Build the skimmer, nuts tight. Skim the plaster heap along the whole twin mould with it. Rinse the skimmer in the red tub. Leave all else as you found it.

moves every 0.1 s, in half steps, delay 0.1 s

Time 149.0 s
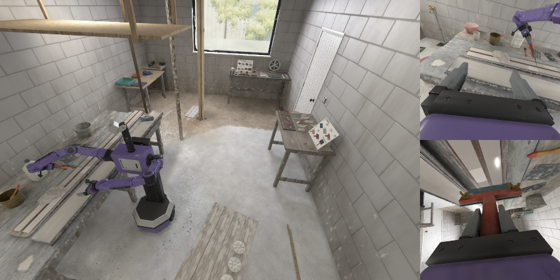C538 R134820543518564575402501522037e197761543 L256790454406534503504500600094e391765469

B575500502
B574500502
B572500501
B571500501
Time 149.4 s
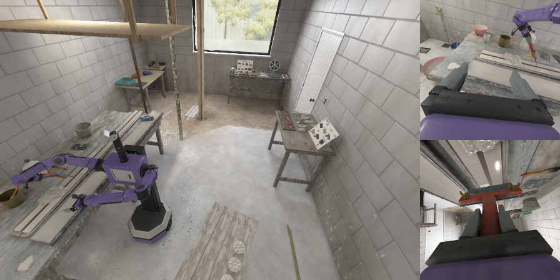C538 R131820510518564575402501522037e193761511 L253790421406534503503500600094e388765437

B569500501
B567500501
B565500501
B563500501
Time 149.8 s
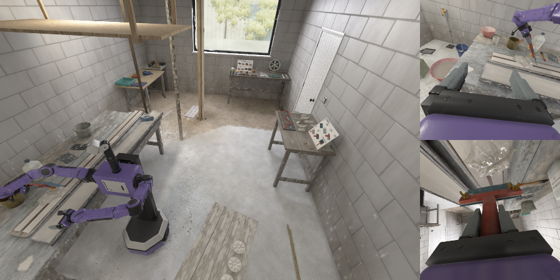C538 R127820480517564575402501521037e190761481 L250790392406534503503500600094e385765408

B560500501
B557500501
B554500501
B550500501
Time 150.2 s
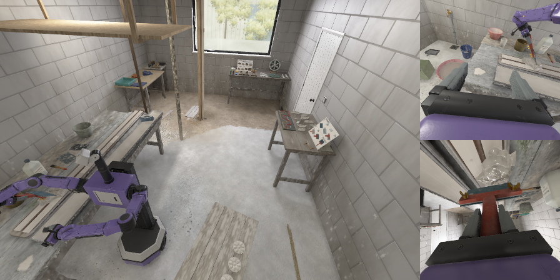C538 R124820455517564575402501521037e187761454 L247790367406534503503500600094e382765382

B547500501
B544500501
B540500501
B536500501
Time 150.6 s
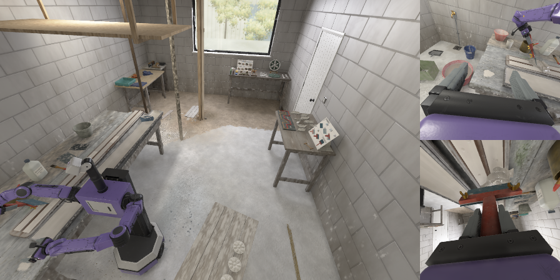C538 R122820434517564575402501521037e185761434 L245790347406534502503500600094e380765362

B532500500
B528500500
B524500500
B520500500
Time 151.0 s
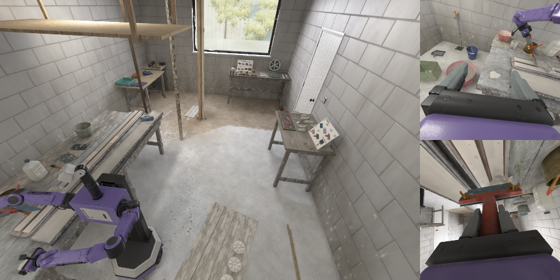C538 R121820421517564575402501521037e183761419 L244790333406534502503500600094e379765348

B515500500
B511500500
B507500500
hold
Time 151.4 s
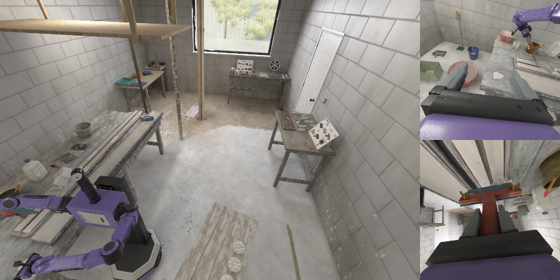C538 R120820415517564575402501521037e182761412 L243790327406534502502500600094e378765341

hold
hold
hold
hold
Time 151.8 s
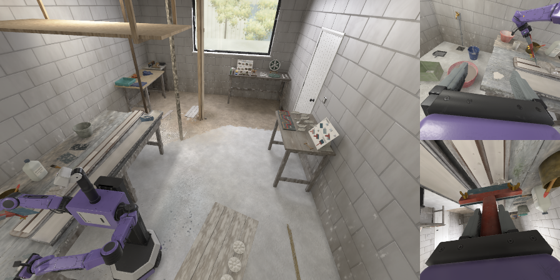C538 R120820415517564575402501521037e182761412 L243790327406534502502500600094e378765341

R502500501
R498514516
R498534535502502501500
R495556556
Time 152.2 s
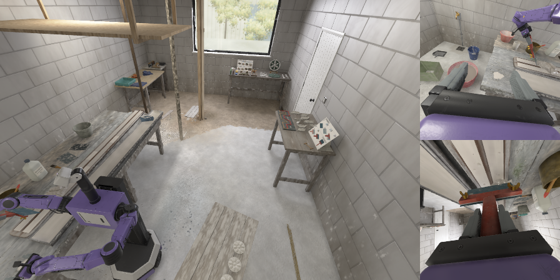C538 R120821416517564575402501521037e182762412 L243790327406534502502500600094e378765341

R495572568502504501500
R494574570502504501500
R498570567
R501558558
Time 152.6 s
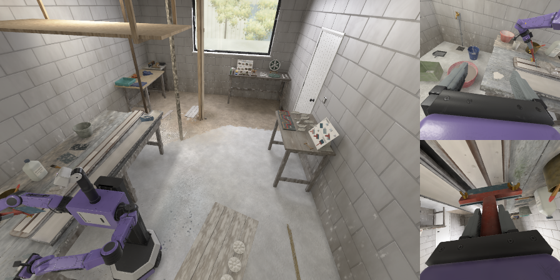C538 R119832426518564575403501523037e180766419 L243790327406534502503500600094e378765341

R506546551
R509530554
R510518561504500499500
R513508570
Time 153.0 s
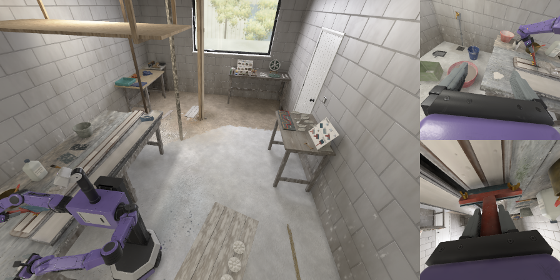C538 R119840435518564575403500523037e179769423 L243790327406534502502500600094e378765341

R513502577e508474524
R514502581504502499500e511474523
R513500583e509476522
R513502585507502498500e510482520
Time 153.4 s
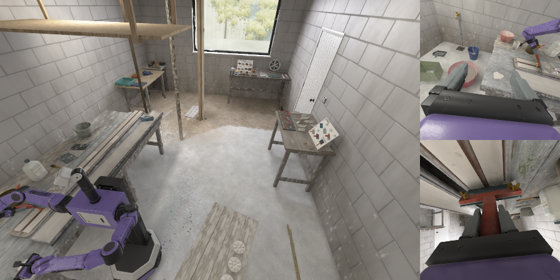C538 R121840446518563575403500523037e180765428 L244790327406534502502500600094e378765341

R513504585507500498500e508484520
R511504578507500498500e507488517
R511502565e505490515
R508502545e503496510
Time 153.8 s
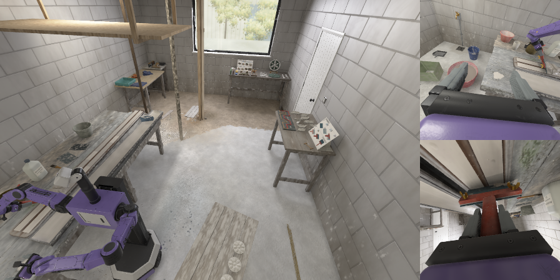C538 R122841458518562577403500523037e182762431 L244790327406534502502500600094e378765341

Re503498503
hold
hold
hold
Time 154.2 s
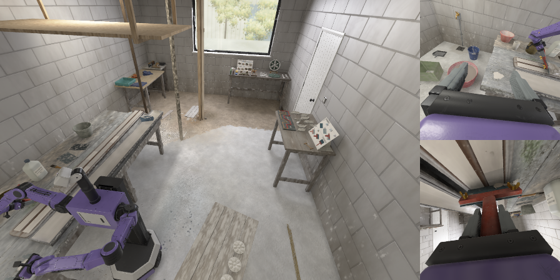C538 R123841462518561577403500523037e182761433 L243790327406534502502500600094e378765341

hold
R501498503 B495500500
B487500500
B478500499
B469500498
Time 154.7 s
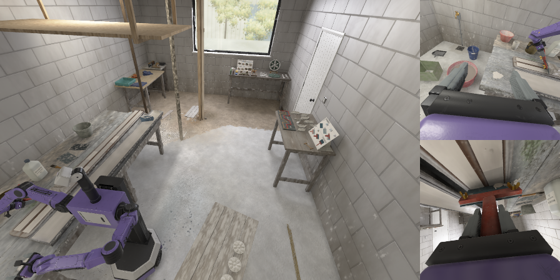C538 R123841465518561577403500523037e182761435 L244790330406534502502500600094e378765343

B460500497
B452500497
B446500496
B440500496
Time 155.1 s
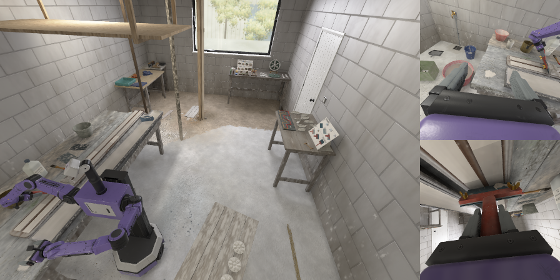C538 R125841484519561577403500524037e184761452 L245790349406534503503500600094e379765359

B436500496
B432500496
B430500496
B429501496
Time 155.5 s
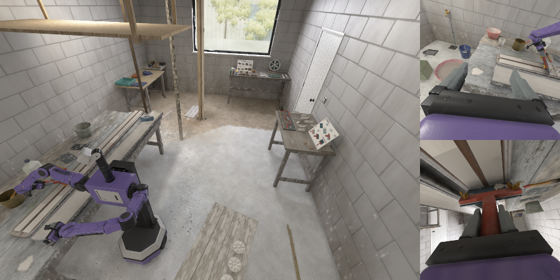C538 R129841514520561577403500525037e187761480 L247790377406534504504500600094e382765385

B430501496
B432500497
B435500498
B439500497
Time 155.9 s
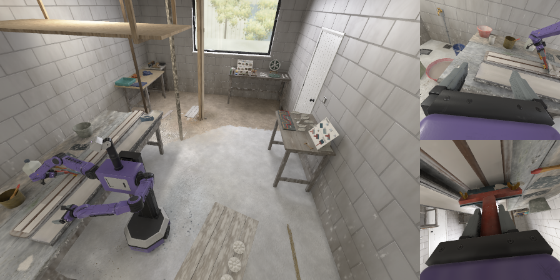C538 R133841546521561576403500526037e191761511 L250790408406534505505500600094e384765414

B445500496
B452500498
B459500498
B467500498
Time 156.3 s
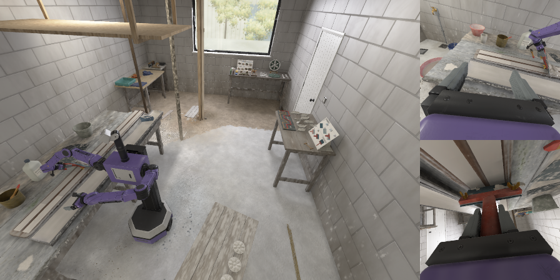C538 R137841571521561576404500527037e194761536 L252789431406534506506500600094e387765437

B476500498
B486500499
B494500500
hold
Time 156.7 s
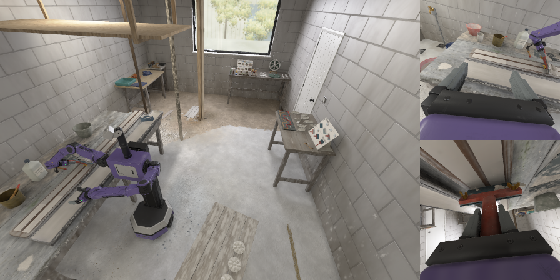C538 R138841581522561576404500527037e196761547 L253789441406534506507501600094e388765448

hold
hold
hold
hold
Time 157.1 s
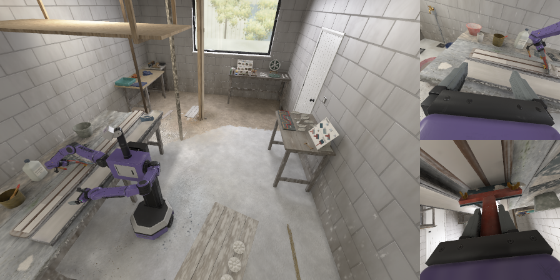C538 R138841580522561576404500528037e196762548 L253790440406534506507500600094e388765448

hold
R501498498503500499500
hold
hold
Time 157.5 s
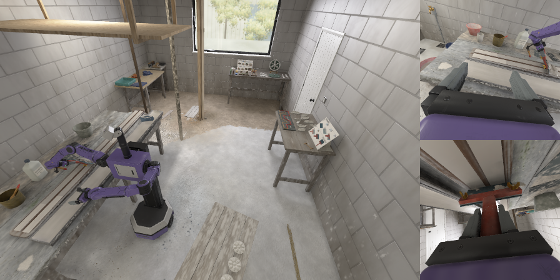C538 R138841580522560577404500528037e196762548 L253790440406534506506500600094e388765448

hold
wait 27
B499500500
B497500500
B494500500
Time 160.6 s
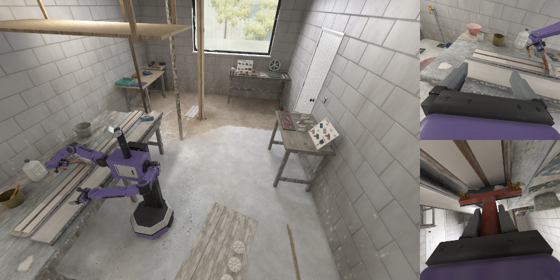C538 R138841580522561577404500528037e196762547 L253790440406534506506500600094e388765448

B492500500
B492500500
B495500500
hold
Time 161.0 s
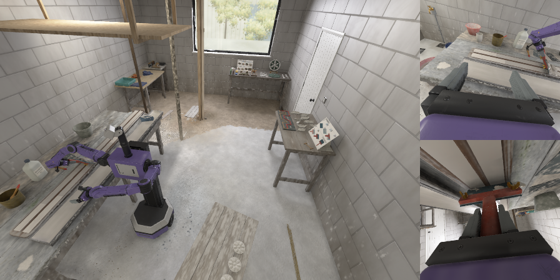C538 R139841583522561576404500527037e196762550 L254790443406534506506500600094e389765451

B499500500
hold
hold
B499500500
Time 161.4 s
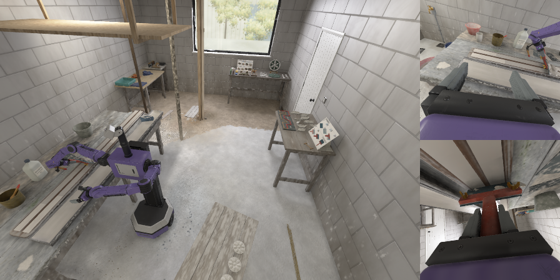C538 R139841583522560577404500527037e196762551 L254790443406534506506500600094e389765452

B498500500
B498500500
B498500500
B497500500
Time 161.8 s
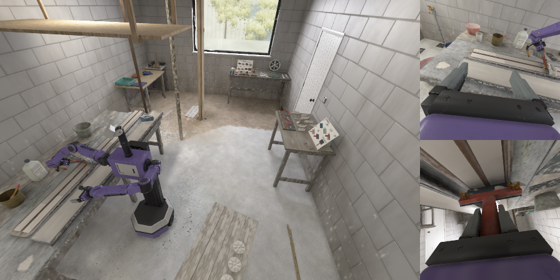C538 R139841584522561576404500527037e197762551 L254790444406534506506500600094e389765452

B497500500
B496500500
B496500500
B496500500
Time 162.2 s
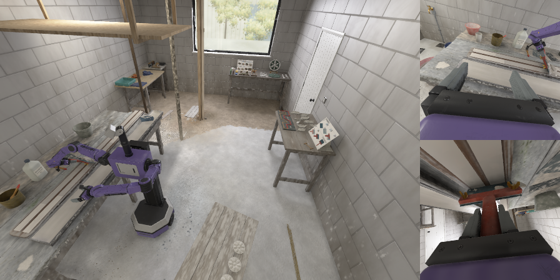C538 R139841585522560577404500527037e197762553 L254790445406534506506500600094e389765454

B496500500
B496500500
B496500500
B495500500
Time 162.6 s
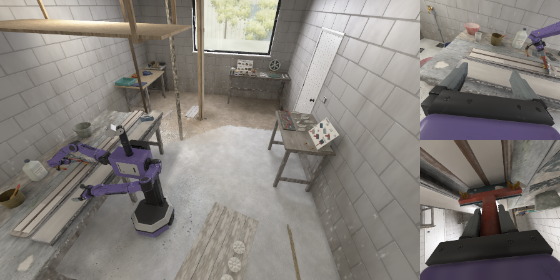C538 R139841587522560577404500527037e197762554 L255790447406534506506500600094e389765455

B494500500
B495500500
B495500500
B495500500
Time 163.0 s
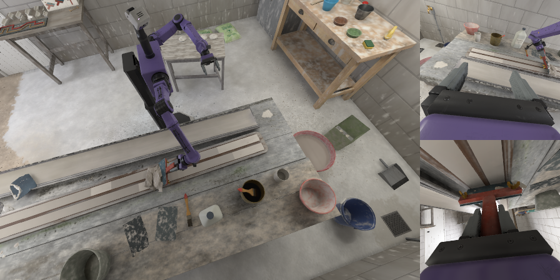C566 R417778321421560487516500401037e422699387 L495727484534534412407500464094e431702603

B494500501
B494500501
B494500500
B495500500
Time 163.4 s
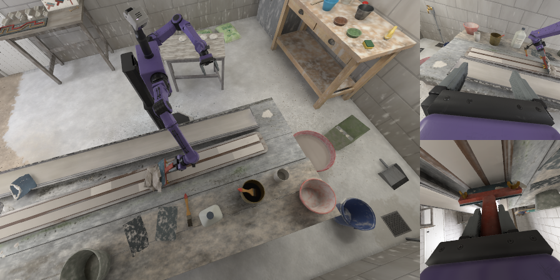C566 R415778320421560487516500401037e420699386 L493727483534534412407500464094e429702602

B495500500
B495500500
B494500500
B494500500
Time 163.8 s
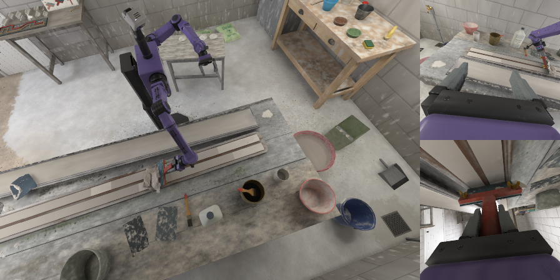C566 R413778319421560487516500401037e418699385 L491727483534534412407500464094e426702602

B495500500
B495500500
B495500500
B495500501
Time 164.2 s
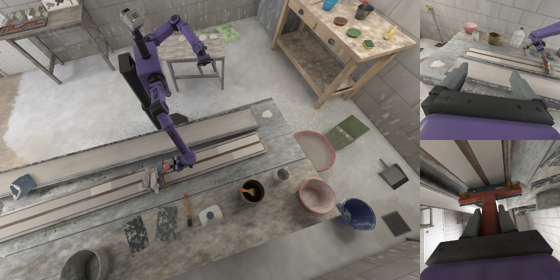C566 R410778319421560487516500401037e415699385 L488727482534534412407500464094e424702601

B496500500
B496500500
B496500500
B496500500
